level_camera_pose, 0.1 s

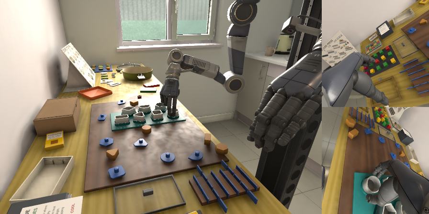R 53 366 785, 0 100 0, -22 0 -98, 53, tips 14 11 124, 24 80 126, 6 80 126, -10 42 58, -22 41 52. L 211 179 300, 0 100 0, 92 0 40, 96, tips 15 12 123, 21 -106 124, 4 -106 125, -13 -107 122, -28 -104 102. Base. Camera 1278, 0 41 91, 100 1 0
R513591446500600500478500402053t500500500i500500500m500500500r500500500l500500500 L553545325500600500592500540096t500500500i500500500m500500500r500500500l500500500 B500500500

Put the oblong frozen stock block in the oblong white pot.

R514586445500600500478500402056t500499500i500502500m500502500r500500504l500499504
